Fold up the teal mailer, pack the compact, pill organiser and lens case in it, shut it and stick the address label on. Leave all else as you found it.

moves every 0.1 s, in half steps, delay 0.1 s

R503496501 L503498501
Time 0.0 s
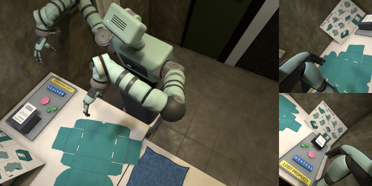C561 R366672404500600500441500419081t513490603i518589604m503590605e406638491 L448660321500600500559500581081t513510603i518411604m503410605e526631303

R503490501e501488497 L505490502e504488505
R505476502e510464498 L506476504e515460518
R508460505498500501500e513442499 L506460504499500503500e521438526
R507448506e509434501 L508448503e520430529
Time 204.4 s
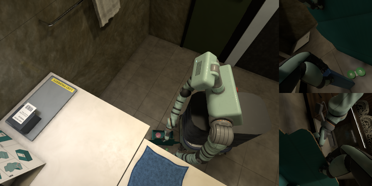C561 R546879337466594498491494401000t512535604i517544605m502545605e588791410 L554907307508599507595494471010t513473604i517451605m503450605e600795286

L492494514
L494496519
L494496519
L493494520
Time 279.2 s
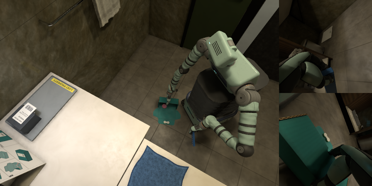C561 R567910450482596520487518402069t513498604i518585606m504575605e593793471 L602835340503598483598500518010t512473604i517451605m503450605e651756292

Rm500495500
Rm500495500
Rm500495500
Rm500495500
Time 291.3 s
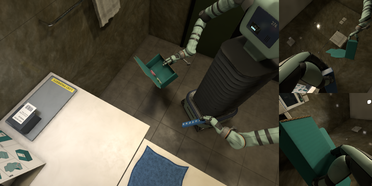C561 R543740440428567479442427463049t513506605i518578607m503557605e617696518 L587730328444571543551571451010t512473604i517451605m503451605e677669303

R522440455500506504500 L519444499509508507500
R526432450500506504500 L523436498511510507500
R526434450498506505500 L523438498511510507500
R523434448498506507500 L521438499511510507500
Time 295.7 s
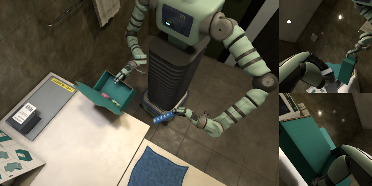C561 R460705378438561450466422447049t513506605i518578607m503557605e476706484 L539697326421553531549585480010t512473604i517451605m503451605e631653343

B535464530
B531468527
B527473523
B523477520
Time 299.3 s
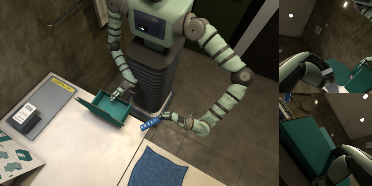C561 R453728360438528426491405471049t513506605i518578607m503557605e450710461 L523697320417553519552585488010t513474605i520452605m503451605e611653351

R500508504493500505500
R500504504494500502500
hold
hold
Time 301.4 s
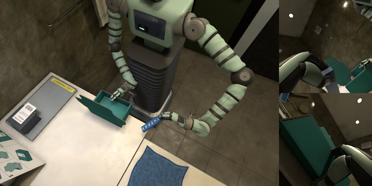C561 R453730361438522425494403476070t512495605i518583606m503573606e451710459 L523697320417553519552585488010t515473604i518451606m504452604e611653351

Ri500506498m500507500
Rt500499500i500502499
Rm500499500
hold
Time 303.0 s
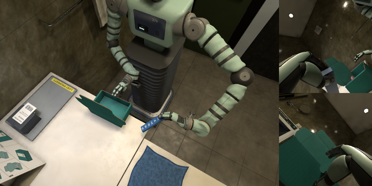C561 R460720363452540422480408465081t512489603i518590604m503589605e446710467 L523697320417553519552585488010t513473604i516451605m504451605e611653351

R485496478500498500500
R481496473
R478498470
R476498466
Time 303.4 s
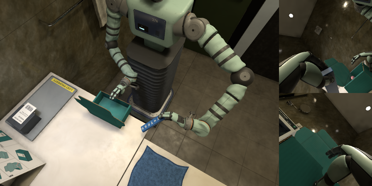C561 R457719357454541421480409465081t512489603i518590604m503589605e444709463 L523697320417553519552585488010t513473604i516451605m504451605e611653351

R476498464
R476496464e488488462
R476496464t501501500e488486462
R476496464e490488463
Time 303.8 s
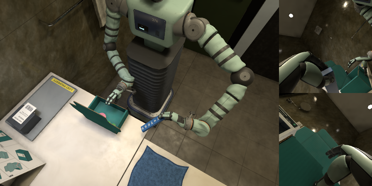C561 R452719349454541421480409465081t512489603i518590604m503589605e442707455 L523697320417553519552585488010t513473604i516451605m504451605e611653351

R487492482 Lt500479492
R503484514502500499500
R512468538506496498500t500511502i500490502m500494500
R512448549512492493500m500488500
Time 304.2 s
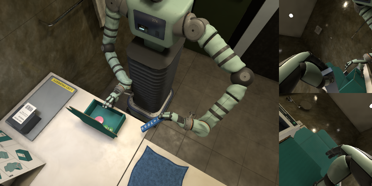C561 R450718345454541421479409464081t513490603i518590604m503589605e441706453 L523697320417553519552585488010t512473604i516451605m504451605e611653351

R509430552518488491500t499509501i500492501m500488500
R505422552520486490500t499506500i500495500m500495500e461490545
R504420550520486490500i500496500m500497500e456484530
R506420549520486490500t500504500i500498500m500498500
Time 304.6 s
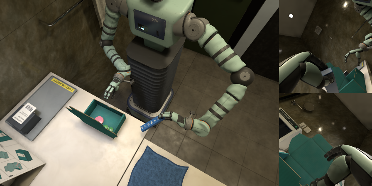C561 R452704356464554424477416451065t513501605i518579605m503578605e435706464 L523697320417553519552585488010t511473604i516451605m504450605e611653351

R507438540516488492500t501513500i500492500m500493500
R503470520t500501500i500499500m500499500
R500492506500498500500t500497500
hold
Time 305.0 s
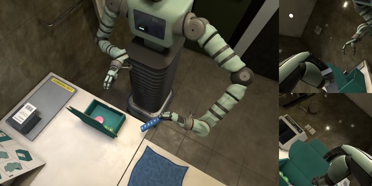C561 R454693363473565428477424440051t513509605i518573606m503573605e428703467 L523697320417553519552585488010t511473604i516451605m504450605e611653351

hold
R499496503
R499488498496500500500
R501474491487496499500e502502495
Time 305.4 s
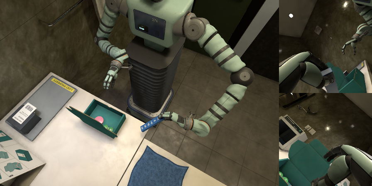C561 R454692363473564428478423440060t513503605i518576606m503576605e428702467 L523697320417553519552585488010t511473604i516451605m504450605e611653351

R503458484478492498500e504502494
R504440481469488497500e503502492
R507426480463484497500e505500490
R512416481459478499500e506502487
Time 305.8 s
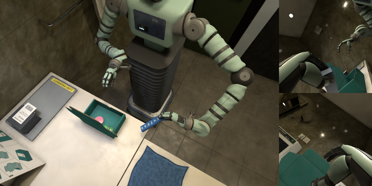C561 R455681359480549415480413454060t513503605i518576606m503576605e428703466 L523697320417553519552585488010t511473604i516451605m504450605e611653351

R517408483457470499500e505502485
R525410488458464501500e507502485 Lt503479492
R530414495461458504500e509502484
R535424502466452506500e511502483
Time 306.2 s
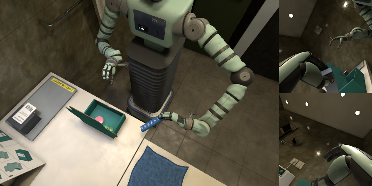C561 R460661354502521402488403479060t513503605i518576606m503576605e429703462 L523697320417553519552585488010t512473604i516451605m504450605e611653351

R539440507476450511500e512502481
R538460511489448515500
R535482513501448519500e516504481
R526504512512452521500e522506479
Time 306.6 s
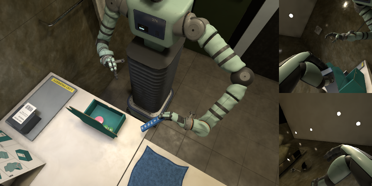C561 R470650355539509408502400491060t513503605i518576606m503576605e430703458 L523697320417553519552585488010t512473604i516451605m504451605e611653351

R514524508527458522500e517504478
R500540506538466522500e511500479
R485554506547476523500e508498482
R472562506553484521500e508498482
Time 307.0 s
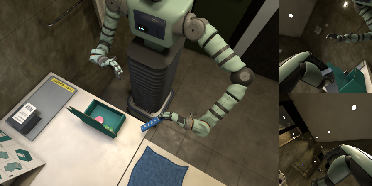C561 R473658357559536428523407472060t513503605i518576606m503576605e434704454 L523697320417553519552585488010t512473604i516451605m504451605e611653351

R460566509554494518500e508498482
R454564509555502515500e507498485
R449560511554508514500e504496483
R447554512549512511500e505498485
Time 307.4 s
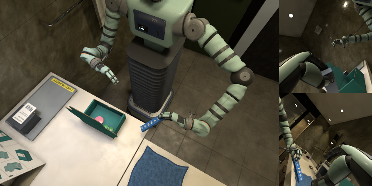C561 R463674359555568452535429439060t513503605i518576606m503576605e436704451 L523697320417553519552585488010t512473604i516451605m504451605e611653351

R451546512542514510500e504498488
R458536514535514508500e503498490
R464526513528512506500e502498493
R475518512519508504500e502498493
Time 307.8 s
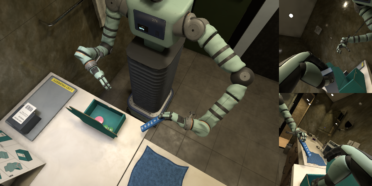C561 R453684362546584470531453417060t513503605i518576606m503576605e438703449 L523697320417553519552585488010t512473604i516451605m504451605e611653351

R486508508510504503500e500498496
hold
R499498503
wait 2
B501500500
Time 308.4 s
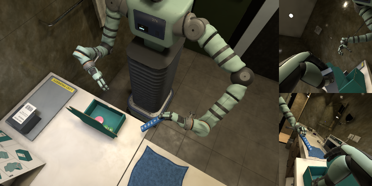C561 R450687362544586475529459413060t513503605i518576606m503576605e438703448 L523697320417553519552585488010t512473604i516451605m504451605e611653351

B509501501
B524502503
B537503505
B542504505
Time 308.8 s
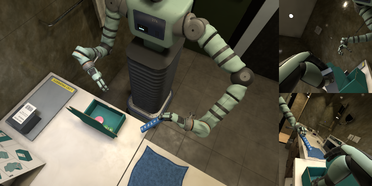C561 R449686360544586474530459414060t513503605i518576606m503576605e436703443 L522696318417553518551585487010t512473604i516451605m504451605e609653347

B538503505
B527502504
hold
hold
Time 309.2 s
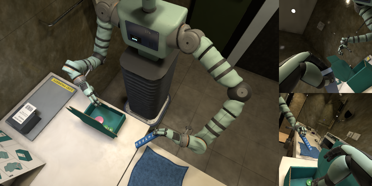C561 R441688340545586476531460414060t513503605i518576606m503576605e429703427 L515698299417553518552585490010t512473604i516451605m504451605e604653334

hold
R500496504
Lt504479492
hold
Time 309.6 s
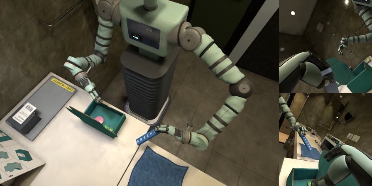C561 R444686344544586475531459414060t513503605i518576606m503576605e429703428 L517696303417553517552585488010t512473604i516451605m504451605e604653334

hold
hold
hold
hold
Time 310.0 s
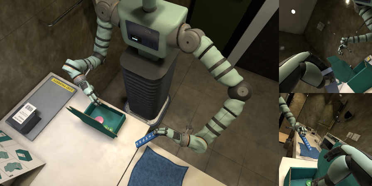C561 R442687342545586476531459414060t513503605i518576606m503576605e429703427 L516697301417553517552585489010t513473604i516451605m504451605e604653334

R498500501e482498505 L499500503
R497510499e420486531 L497512499e501526504
R500526500e367474549 L497526499e505550509
R499536503e363464544 L497534503e507558508
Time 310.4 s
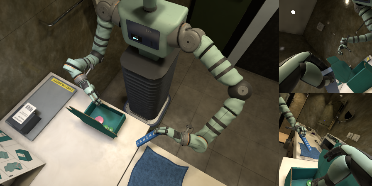C561 R443688342544586476531460414060t513503605i518576606m503576605e421702431 L516698301417553517552585489010t513473604i516451605m504451605e604656334

R498532505e385456529 L500528504e507552508
R500514504e408442518 L501514504e507538508
Re442444509 L501500504e503520507
R502494506 L501494504
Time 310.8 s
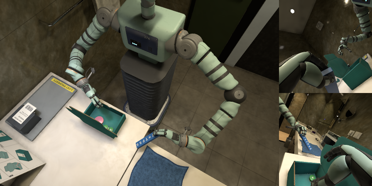C561 R442695342544586476531460414060t513503605i518576606m503576605e395692438 L516705301417553517552585489010t513473604i516451605m504451605e606666336

hold
hold
hold
R499498498505498502500t500504500i500496500m500495500 L475492531500498506500
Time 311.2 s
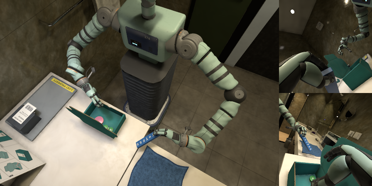C561 R443694343544586475531459414060t513503605i518576606m503576605e392689438 L516705302417553517552585489010t513473604i516451605m504451605e606667337

R501496497508498505500 L455486562502496512500t502479492m500505498
R503496497510500505500t500504500i500496500 L451484574503496514500
R504496499512500504500t500504500 L449484575503496514500
R501496497510498505500t501514499i500491500m500496500 L449484575503496514500
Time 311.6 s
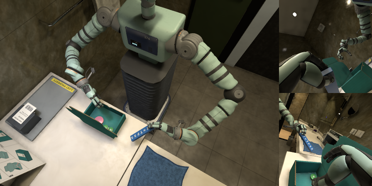C561 R443694342542589481533465412053t513506605i518572605m503571605e391686435 L508703312413547516546588491010t513473604i516451605m503451605e607670340

R503496497510498505500t500502500i500499500m500499500 L448484571501496515500
R503496497510500505500t500497500m500501500 L445488564502498512500
R503498497512500504500m500502500 L442490556502498510500
R503496497512498504500 L439496547501498508500
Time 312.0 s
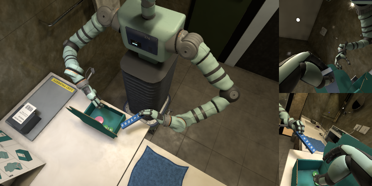C561 R443694341539591489534474410045t513511605i518569606m503570605e390682431 L496700327408538514537593494010t513473604i516451605m503451605e606679344

R503496497510498505500 L436500539
R503496497510498505500 L434500536501500502500
R503498497510500505500 L434500534501500502500
L432502534499500503500
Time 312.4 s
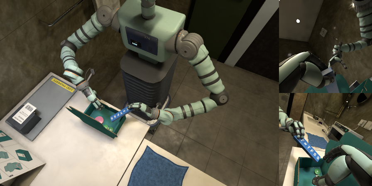C561 R444694340536593498536483408050t513508605i518570605m503571605e389678425 L481700336407534513533594495010t513473604i516451605m503451605e597690345

L434502534499500503500
L434502534501498502500
L437502532501498502500
L463498521
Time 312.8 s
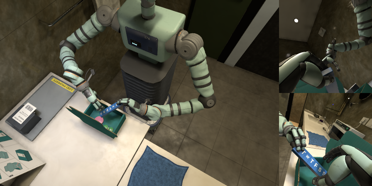C561 R444694339535594500536486408050t513508605i518570605m503571605e389677424 L466701343406532513531595496010t513473604i516451605m503451605e585699346

L489498506
hold
hold
Lt501479492
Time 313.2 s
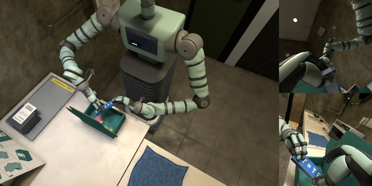C561 R444694340535594500536486408050t513508605i518570605m503571605e389677424 L461701345406531513531595496010t513473604i516451605m503451605e580702346

hold
R503496501
L502498499
R503498501
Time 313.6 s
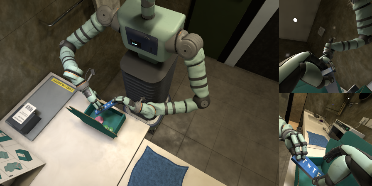C561 R444694339535594500536486408050t513508605i518570605m503571605e389677424 L461701345406531513531595496010t512473604i516451605m503451605e580702346

R503498501
hold
hold
R509524501500498500500t500501500i500499500m500499500 L501498502
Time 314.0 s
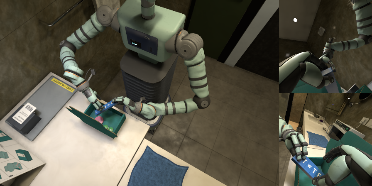C561 R444694339535594500536486408050t513508605i518570605m503571605e389677424 L461701345406531513531595496010t512473604i516451605m503451605e580702346

R516548498
R516544498
R513530501
R508514503
